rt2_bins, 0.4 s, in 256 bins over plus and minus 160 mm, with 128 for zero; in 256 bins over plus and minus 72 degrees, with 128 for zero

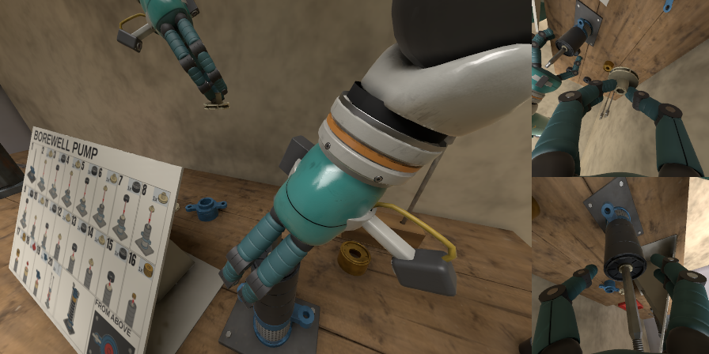R 329 63 172, 10 36 -93, -91 42 6, 78, tips 0 -41 146, 12 50 149, -12 57 147. L 482 223 332, 7 -51 -86, 88 44 -19, 20, tips 0 15 145, 12 -12 145, -12 -32 147. Base. Head 19 30. Camera 193 30 353, 82 29 -49, 33 -94 0

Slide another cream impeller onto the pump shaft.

0 125 114 151 128 128 128 101 128 129 128 128 122 127 128 122 128 82 78 128 128 129 127 247 128 128 128 128 128 128 128 128 128 128 128 128 128 128
